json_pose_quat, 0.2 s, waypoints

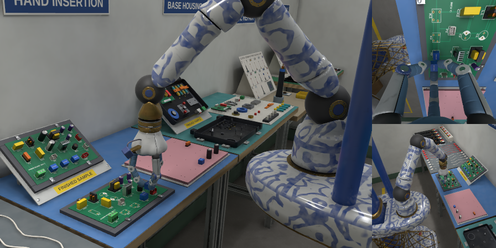R 386 314 47, -1 -1 -100, 93 -36 0, 15, tips 0 -16 147, 14 8 147, -12 7 147. Base. Camera -248 958 510, 60 -74 -31, -77 -64 5
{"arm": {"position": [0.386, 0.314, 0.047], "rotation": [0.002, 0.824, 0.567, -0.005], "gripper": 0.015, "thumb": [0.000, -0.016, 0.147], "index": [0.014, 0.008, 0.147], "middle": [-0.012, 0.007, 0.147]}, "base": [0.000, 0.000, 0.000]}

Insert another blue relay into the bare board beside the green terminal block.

{"arm": {"position": [0.381, 0.369, 0.044], "rotation": [0.000, 0.824, 0.567, -0.002], "gripper": 0.000, "thumb": [0.000, -0.012, 0.145], "index": [0.009, 0.003, 0.145], "middle": [-0.009, 0.005, 0.145]}}
